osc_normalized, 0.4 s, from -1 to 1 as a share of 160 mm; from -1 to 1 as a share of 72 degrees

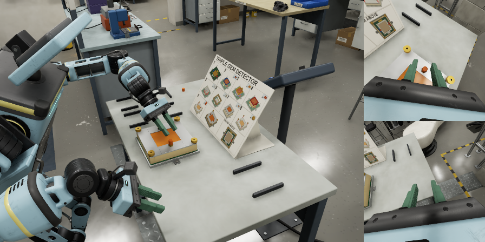R 524 -480 167, 76 9 -64, 12 -99 0, 34. L 587 -83 115, 48 -54 -68, -75 -66 0, 34. Base. Camera 554 -1004 749, 7 84 -54, 99 -12 -5

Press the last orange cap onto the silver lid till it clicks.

[0.000, 0.000, 0.000, 0.000, 0.000, 0.000, 0.38, 0.110, 0.514, 0.006, -0.009, -0.014, 0.178, 0.39, 0.000, 0.000, 0.000]
